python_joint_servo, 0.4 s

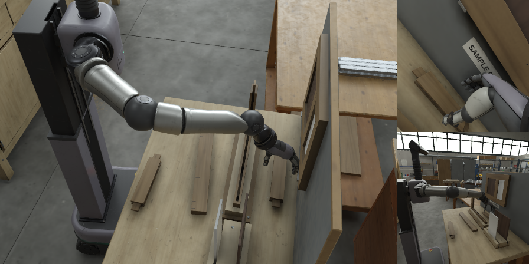R joints 98 51 66 69 80 42 -147, 651 -312 973, 2 -3 -100, 100 -10 2, 70, tips 12 -2 104, 18 81 105, 3 80 106, -11 81 102. Torso joints 826. Base. Camera 472 -1095 1969, -6 67 -74, 100 8 -1
arm.servo_j([1.711, 0.884, 1.160, 1.202, 1.391, 0.731, -2.573])
arm.gripper.move(0.070)
arm.move_thumb(0.012, -0.002, 0.104)
arm.move_index(0.018, 0.081, 0.105)
arm.move_middle(0.003, 0.080, 0.106)
arm.move_ring(-0.011, 0.081, 0.102)
torso.move(0.826)
base.move(0.000, 0.000, 0.000)

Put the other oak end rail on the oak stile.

arm.servo_j([1.694, 0.849, 1.171, 1.131, 1.448, 0.747, -2.601])
arm.move_thumb(0.013, -0.002, 0.104)
